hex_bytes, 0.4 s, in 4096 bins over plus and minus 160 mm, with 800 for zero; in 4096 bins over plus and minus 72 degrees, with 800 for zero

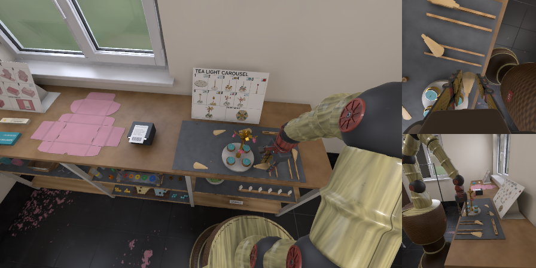R 322 791 367, -2 100 1, 16 1 -99, 36. Base. Camera 865, 0 82 57, 100 0 0

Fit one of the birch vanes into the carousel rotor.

79A56435E87E72047EFFF800800800
